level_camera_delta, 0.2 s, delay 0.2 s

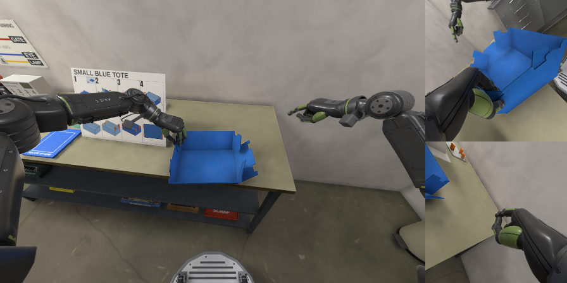R 350 362 446, -7 97 25, -50 -25 83, 0, tips 33 78 94, 29 110 122, 5 40 64, -10 38 59, -22 37 55. L -137 445 421, 16 99 -4, -98 17 14, 0, tips 16 -31 123, 20 -46 124, 5 -45 124, -12 -44 120, -27 -48 109. Base. Head 0 46. Camera 520, 0 72 70, 100 0 0

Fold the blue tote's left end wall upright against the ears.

R500500500t500500500i500500500m500501500r500500501l500500499 L551501484500507500500t500473489i498521488m500508495r501501499l500500500 B520518532
